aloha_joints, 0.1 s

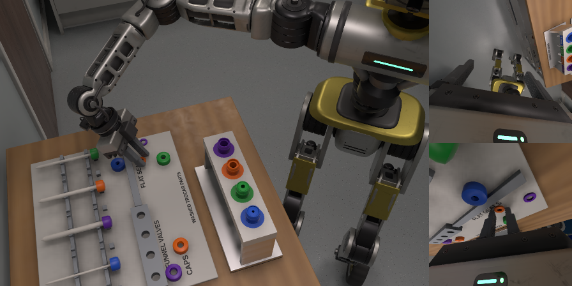R joints 86 89 -109 78 -57 81 -120, 314 -492 26, -9 50 -86, -98 -18 0, 21. L joints 151 40 -109 108 140 -99 64, 307 149 382, 0 0 -100, 0 -100 0, 110. Torso joints 420. Base. Camera 848 -81 910, -57 -23 -79, -37 93 0
[2.641, 0.692, -1.902, 1.880, 2.444, -1.721, 1.115, 1.00, 1.498, 1.548, -1.900, 1.355, -0.990, 1.415, -2.096, 0.19, 0.420, 0.000, 0.000, 0.000]

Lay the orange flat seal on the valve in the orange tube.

[2.641, 0.692, -1.902, 1.880, 2.444, -1.721, 1.115, 1.00, 1.498, 1.548, -1.900, 1.355, -0.991, 1.415, -2.097, 0.18, 0.420, 0.000, 0.000, 0.000]
